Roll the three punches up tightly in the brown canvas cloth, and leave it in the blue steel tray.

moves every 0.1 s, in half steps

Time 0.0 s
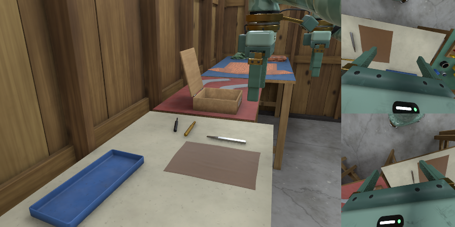C520 R616543451500600500458500409110e660505505 L547538380500600500456500410110e562500312

R502500499 L502498499
B501500500
B503500500
R500498500 L500500500 B505501501
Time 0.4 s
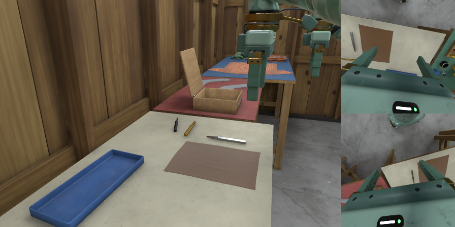C520 R616543452500600500458500409110e660505505 L546538380500600500456500410110e561499312

B508502502
B511502502
B514502502
B516502502
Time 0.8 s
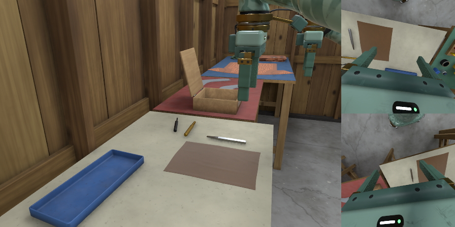C520 R610543453500600500459500409110e655505506 L541538381500600500457500410110e557499312

B518503502
B520503503
B522503504
R500500500 B523504504
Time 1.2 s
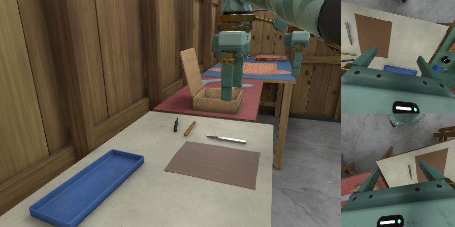C520 R601543454500600500459500409110e646505509 L532538382500600500458500409110e550499314

B523504503
B524504503
B524504504
B524503504
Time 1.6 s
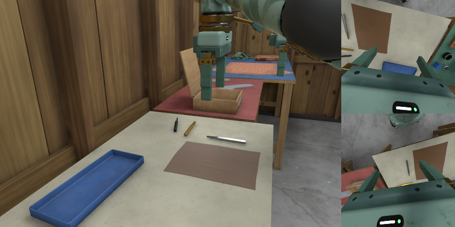C520 R590543456500600500460500408110e634505511 L522538383500600500459500409110e540499315

B524503504
B523504503
B522504503
B520503503
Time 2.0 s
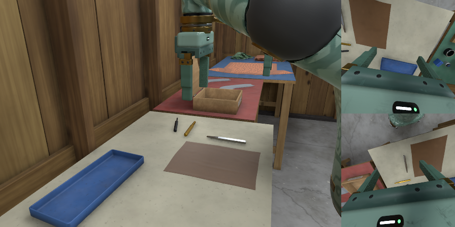C520 R579543458500600500461500408110e623505514 L513538384500600500460500409110e531499317

B518502503
B516502502
B514502502
B512502502
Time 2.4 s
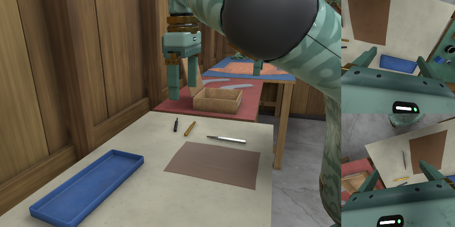C520 R572543460500600500462500408110e615505515 L506538385500600500460500408110e525499318

B509502501
B506501501
hold
hold
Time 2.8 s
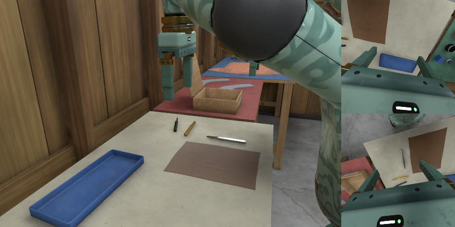C520 R570543460500600500462500407110e612505516 L504538385500600500460500408110e522499318

hold
hold
hold
R492528501500500500486
R481558501500500500472
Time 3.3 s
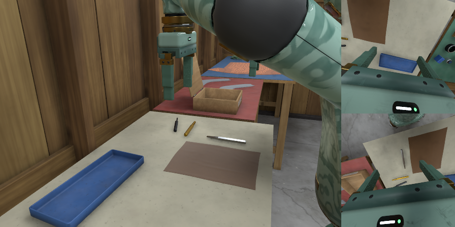C520 R570545460500600500462500407103e612506516 L504538385500600500460500408110e522499318

R470582500500502500500
R465594502500502500486
R465602502
R465604502501502502486
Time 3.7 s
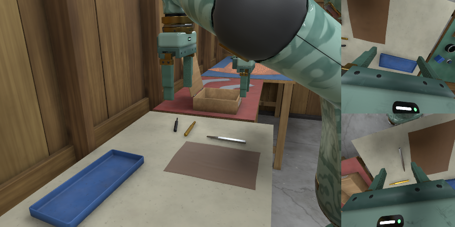C520 R563564460501600500462500408068e606516517 L504538385500600500460500408110e522499318

R464602501
R464600501501502502486
R467592502
R473578502
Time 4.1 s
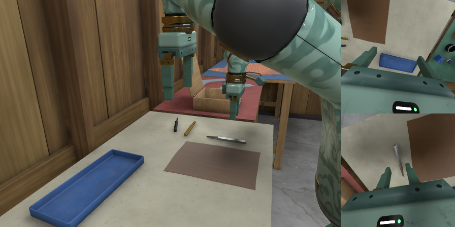C520 R555586460501600500460501408040e600527517 L504538385500600500460500408110e522499318

R485546501
hold
hold
R500498500
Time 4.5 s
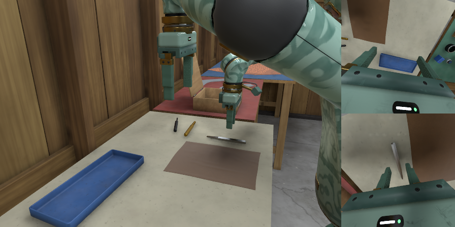C520 R554592461500600500460500408040e598530516 L504538385500600500460500408110e522499318

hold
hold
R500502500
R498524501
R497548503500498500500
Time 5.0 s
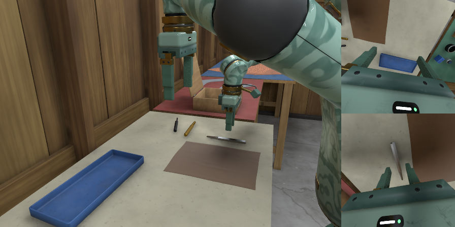C520 R553595461500600500461500408040e598531516 L504538385500600500460500408110e522499318

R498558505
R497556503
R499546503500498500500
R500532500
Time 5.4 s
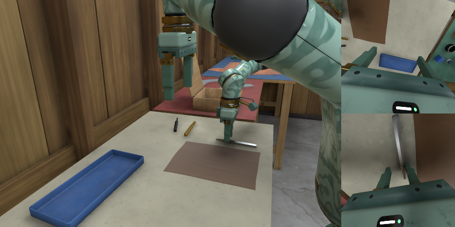C520 R552606462501600500462500408040e597537516 L504538385500600500460500408110e522499318

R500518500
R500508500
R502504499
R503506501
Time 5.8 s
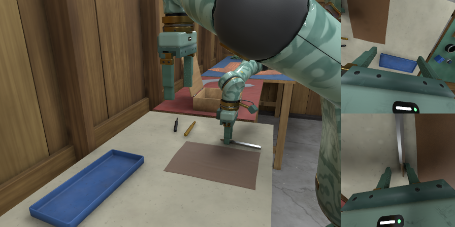C520 R552608461500600500462500407040e597539516 L504538385500600500460500408110e522499318

hold
R502504499
hold
hold
R504482499500502500500
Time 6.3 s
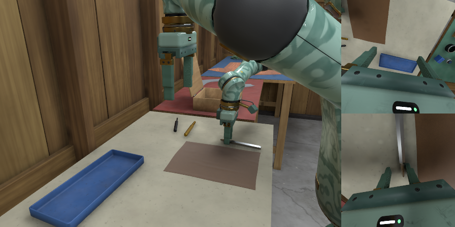C520 R553608461500600500462500408040e598539516 L504538385500600500460500408110e522499318

R510466492500506500503
R535466472500512500503
R557480453502516499493
R558500451502514499500
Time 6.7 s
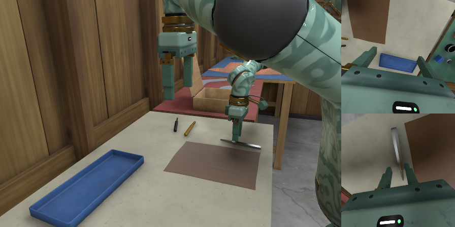C520 R561602455500600500454500411036e598537516 L504538385500600500460500408110e522499318

R545518460500512500500
R527526480
R511524494
R504514499
